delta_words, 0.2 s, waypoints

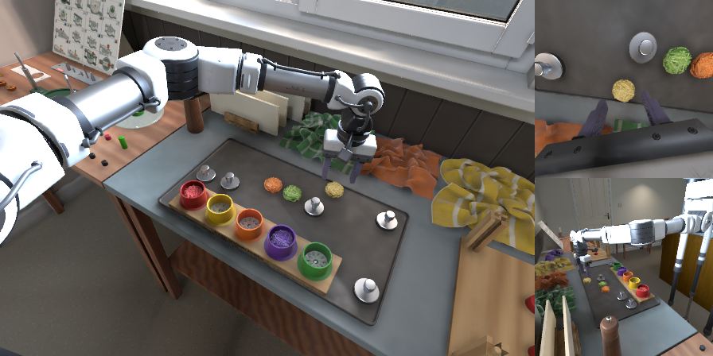R 198 503 504, -1 100 0, -99 -1 16, 59. Base. Camera 568, 3 72 70, 100 -4 0

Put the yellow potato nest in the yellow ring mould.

R down 33 tipaway 0 close 3 B500500500
